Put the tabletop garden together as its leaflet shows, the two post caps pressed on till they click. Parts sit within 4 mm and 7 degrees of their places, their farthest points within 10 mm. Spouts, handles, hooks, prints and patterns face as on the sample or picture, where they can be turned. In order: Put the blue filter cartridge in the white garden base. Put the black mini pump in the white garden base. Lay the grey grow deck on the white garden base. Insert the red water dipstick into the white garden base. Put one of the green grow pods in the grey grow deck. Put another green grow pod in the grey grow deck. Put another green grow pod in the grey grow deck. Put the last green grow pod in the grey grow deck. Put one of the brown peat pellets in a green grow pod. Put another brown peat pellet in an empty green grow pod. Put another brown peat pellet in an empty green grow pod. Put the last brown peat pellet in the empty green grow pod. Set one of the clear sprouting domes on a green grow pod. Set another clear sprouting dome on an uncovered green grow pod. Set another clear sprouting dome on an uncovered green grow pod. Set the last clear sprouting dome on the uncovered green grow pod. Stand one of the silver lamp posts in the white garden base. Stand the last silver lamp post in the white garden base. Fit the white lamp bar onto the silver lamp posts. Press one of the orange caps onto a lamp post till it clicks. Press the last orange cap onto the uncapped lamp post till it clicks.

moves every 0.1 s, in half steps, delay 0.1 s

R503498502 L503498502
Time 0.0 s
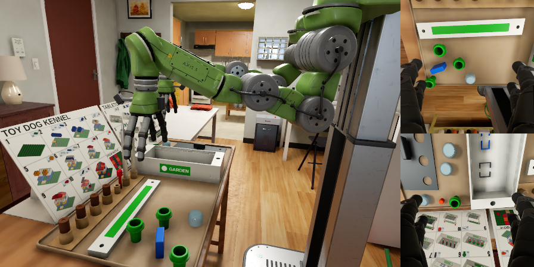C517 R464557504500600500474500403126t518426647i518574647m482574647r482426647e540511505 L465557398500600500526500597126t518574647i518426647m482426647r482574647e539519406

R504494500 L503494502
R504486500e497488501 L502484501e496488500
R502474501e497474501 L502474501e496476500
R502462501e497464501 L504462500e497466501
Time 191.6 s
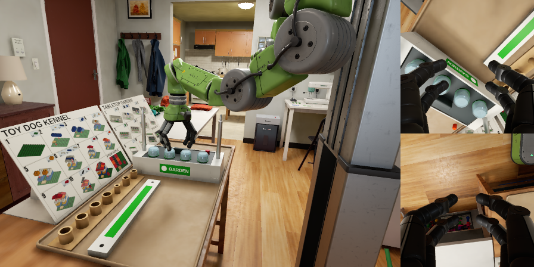C517 R582556584500600500462500408026t518479646i518521646m482521647r482479646e575497507 L477578439501600500407500464060t519538647i518462646m482462647r482538647e527519381

L445554421501536503500
L443554420499536502500
L445552421499536502500
L445554421499536502500
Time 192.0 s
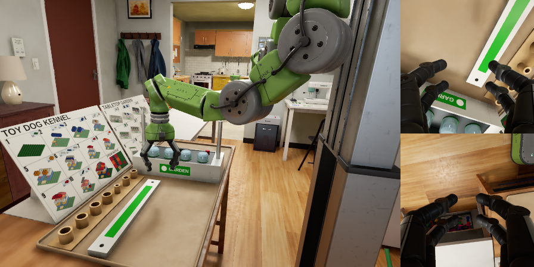C517 R582556584500600500462500408026t518479646i518521646m482521647r482479646e575497507 L466588424501600500401501487060t519538647i518462646m482462647r482538647e525523375

L444552423501534503500
L451548430501530503500
L458540442499526502500
L468528457499520502500
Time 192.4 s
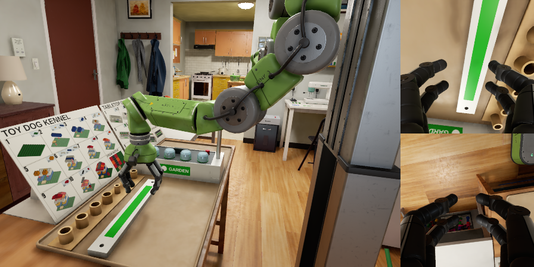C517 R582556584500600500462500408026t518479646i518521646m482521647r482479646e575497507 L455600409500600500401500511060t519538647i518462646m482462647r482538647e521526372

L480518471501514503500
L493508484
L499500494
hold
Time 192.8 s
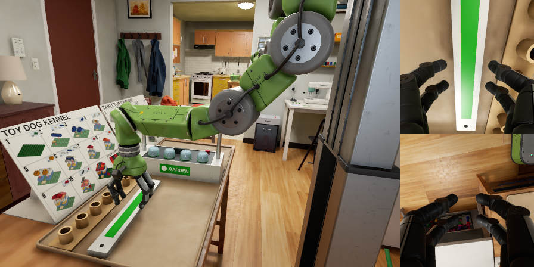C517 R582556584500600500462500408026t518479646i518521646m482521647r482479646e575497507 L451603403500600500402500519060t519538647i518462646m482462647r482538647e520526371

hold
hold
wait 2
L500500500
hold
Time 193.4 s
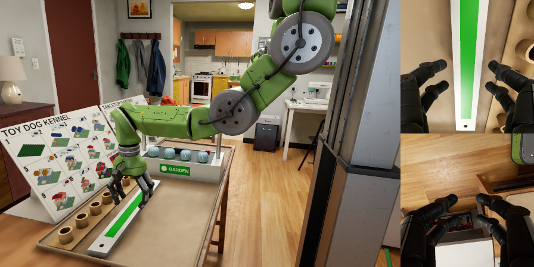C517 R582556584500600500462500408026t518479646i518521646m482521647r482479646e575497507 L451603403499600500402499519060t519538647i518462646m482462647r482538647e520526371

hold
hold
L501514498
L501530498499502497500
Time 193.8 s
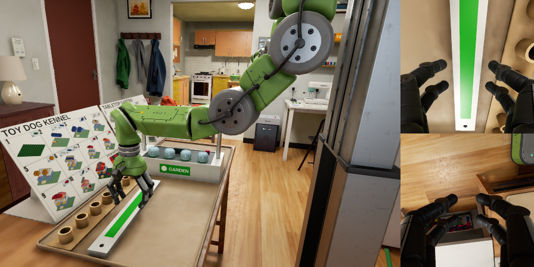C517 R582556584500600500462500408026t518479646i518521646m482521647r482479646e575497507 L450606404500600500402500519060t519538647i518462646m482462647r482538647e519526371

L501532498
L500526500
hold
L501502498
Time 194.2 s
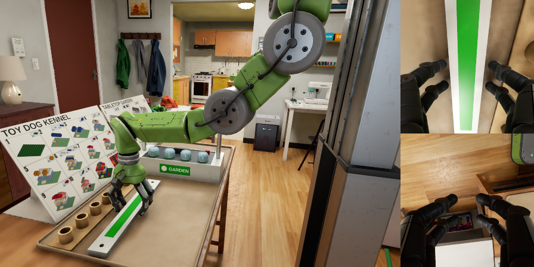C517 R582556584500600500462500408026t518479646i518521646m482521647r482479646e575497507 L450610404501600500402501520060t519538647i518462646m482462647r482538647e517526373

hold
L502500497
hold
hold
Lt500494500i500505500m500506500r500494500
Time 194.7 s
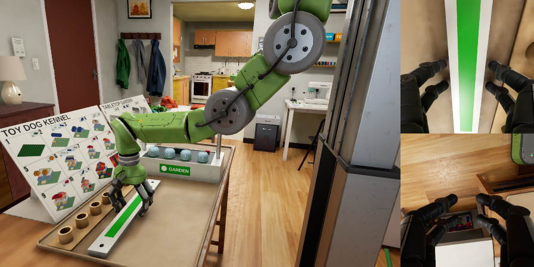C517 R582556584500600500462500408026t518479646i518521646m482521647r482479646e575497507 L450611404501600500402501520060t519538647i518462646m482463647r482538647e517526372

Lt500489500i500511500m500511500r500489500
Lt500491499i500513498m500513498r500486498
Lt500499500i500501500m500501500r500499500
Lt500489497i500514497m500515496r500485496
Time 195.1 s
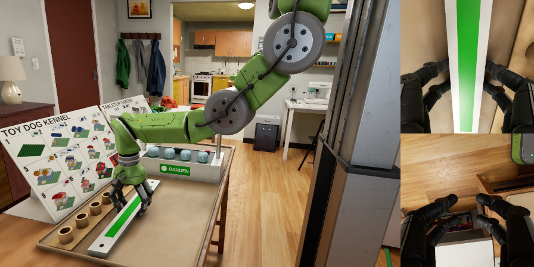C517 R582556584500600500462500408026t518479646i518521646m482521647r482479646e575497507 L450611404501600500402501520048t519532647i518468646m482468647r482532647e517526372

Lt500474491i500534488m500534487r500465487
Lt500463484i500550475m500550474r500450474
Lt500463483i500551473m500551473r500450473
L501490498t500465484i500549474m500550474r500452474
L501476498t500466485i500548476m500548476r500453476
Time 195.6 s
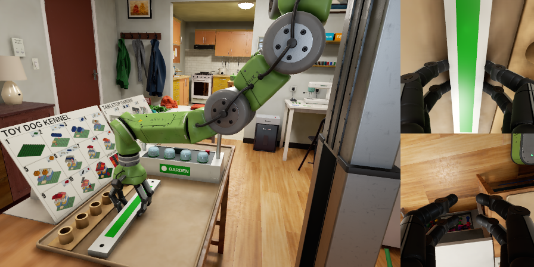C517 R582556584500600500462500408026t518479646i518521646m482521647r482479646e575497507 L450609404500600500402501520044t519529646i518469646m482469646r482529646e517526372

L503458499500494500500t500467486i500547477m500547477r500454477
L502438501500482500500i500546478r500455478
L503426502500476500500t499468487m500546478
L504422505500474500500e507492500
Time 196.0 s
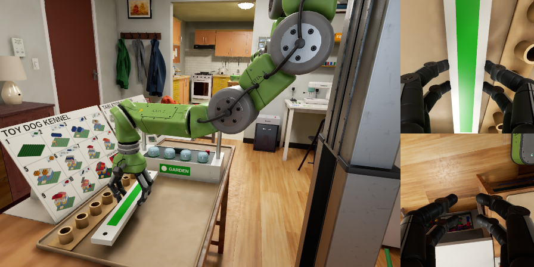C517 R582556584500600500462500408026t518479646i518521646m482521647r482479646e575497507 L451598404500600500400500509044t519529646i518469646m482469646r482530646e520525371

L505424508500472500500r500456479e503494502
L505424508501472498500t500468487e498488503
L507424511501472498500
L508426517500472500500
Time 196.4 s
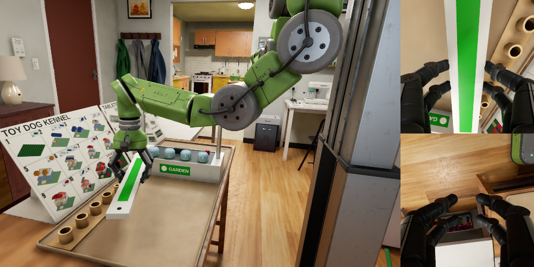C517 R582556584500600500462500408026t518479646i518521646m482521647r482479646e575496507 L452581407500600500401500488044t518529646i518469646m482469646r482530646e521522372

L512424526498470499500
L518418539499466497500
L524420552501462498500
L530428566500462500500
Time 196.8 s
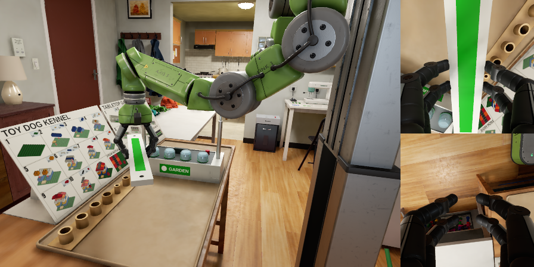C517 R582556584500600500462500408026t518479646i518521646m482521647r482479646e575496507 L455564415500600500407500463044t518529646i518469646m482469646r482530646e520516375

L535440576500462500500
L537452581501462498500
L538458587501462498500
L538458587501462498500
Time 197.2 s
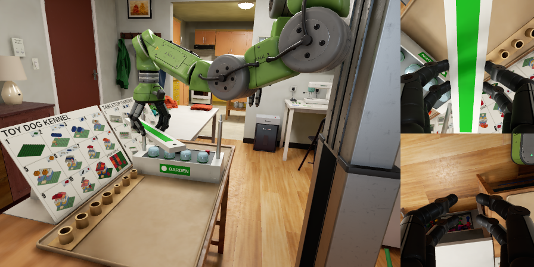C517 R582556584500600500462500408026t518479646i518521646m482521647r482479646e575496507 L464552436500600499424499435044t518529646i518469646m482469646r482530646e519507383

L539458585503462499500
L538460582502462501500
L537460584500462500500
L539458585503464499500
